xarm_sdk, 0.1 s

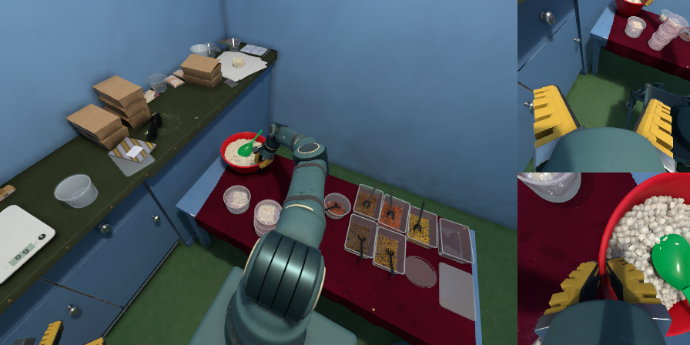R 381 -706 99, 31 26 -92, 92 -33 21, 6. L 441 99 247, 17 -79 -59, -97 -23 2, 87. Camera 46 -67 917, 30 -55 -78, -88 -47 0
right.set_servo_cartesian([381.2, -705.6, 98.8, 167.0, -20.0, 74.5])
right.set_gripper_position(63)
left.set_servo_cartesian([441.3, 98.8, 247.2, 178.1, -53.8, -75.5])
left.set_gripper_position(848)

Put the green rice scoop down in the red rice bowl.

right.set_servo_cartesian([380.8, -707.0, 97.8, 167.3, -19.7, 74.9])
right.set_gripper_position(292)
left.set_servo_cartesian([441.4, 98.6, 247.2, 178.1, -53.8, -75.4])
